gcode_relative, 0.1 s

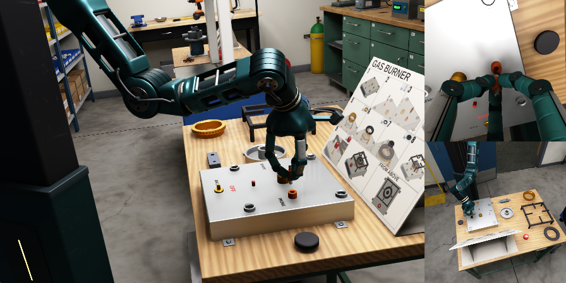R 151 -466 111, -3 2 -100, -94 33 3, 6, tips 0 -9 152, 11 6 152, -11 6 152. Base. Camera -639 -680 523, 83 41 -37, 40 -91 -11

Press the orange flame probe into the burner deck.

G91 G1 X0.0 Y0.0 Z0.0 A0.0 B0.0 C0.0 S36.1
